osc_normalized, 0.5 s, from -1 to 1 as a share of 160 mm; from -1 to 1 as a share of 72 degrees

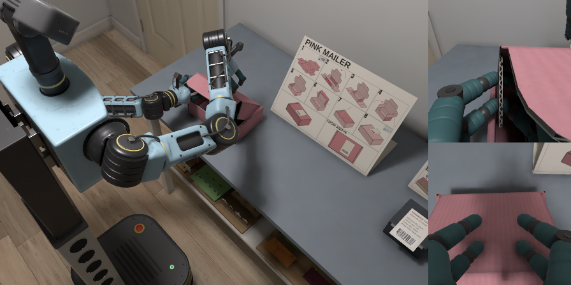R 582 -20 976, 27 2 -96, 8 -100 0, 40, tips 18 -28 131, 19 28 131, -19 28 131, -19 -28 131. L 540 96 917, 97 7 -22, 7 -100 3, 0, tips 19 6 131, 19 -7 130, -19 -7 130, -19 6 130. Base. Camera -100 -770 1981, 37 47 -80, 75 -66 -4

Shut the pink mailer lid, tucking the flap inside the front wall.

[0.000, 0.000, 0.000, 0.000, 0.000, 0.000, 0.29, 0.000, 0.000, 0.000, 0.000, 0.000, 0.000, 0.000, 0.000, 0.000, 0.000, 0.000, 0.000, 0.000, 0.000, 0.000, 0.000, 0.000, 0.000, 0.80, 0.000, 0.221, 0.104, 0.000, -0.285, 0.184, 0.000, -0.277, 0.180, 0.003, 0.264, 0.157, 0.000, 0.000, 0.000]
